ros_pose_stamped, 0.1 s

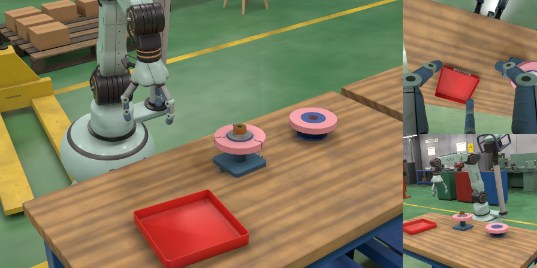R 392 -96 1095, -1 -1 -100, 29 96 -1, 107, tips 0 -64 147, 52 30 147, -52 30 147. Base. Camera 1614 -777 1786, -72 49 -48, 57 82 -2
pose: {position: {x: 0.3924, y: -0.0961, z: 1.0946}, orientation: {x: -0.146, y: -0.989, z: 0.003, w: 0.003}}
gripper: {position: 0.1071}
thumb: {thumb_x: 0.0000, thumb_y: -0.0642, thumb_z: 0.1468}
index: {index_x: 0.0521, index_y: 0.0301, index_z: 0.1469}
middle: {middle_x: -0.0522, middle_y: 0.0301, middle_z: 0.1469}
base: {forward: 0.0000, left: 0.0000, turn_left: 0.000}

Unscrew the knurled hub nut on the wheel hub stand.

pose: {position: {x: 0.3951, y: -0.0634, z: 1.0872}, orientation: {x: -0.221, y: -0.975, z: 0.000, w: 0.004}}
gripper: {position: 0.0887}
thumb: {thumb_x: 0.0000, thumb_y: -0.0565, thumb_z: 0.1468}
index: {index_x: 0.0420, index_y: 0.0240, index_z: 0.1469}
middle: {middle_x: -0.0420, middle_y: 0.0240, middle_z: 0.1469}
base: {forward: -0.0001, left: 0.0001, turn_left: 0.000}
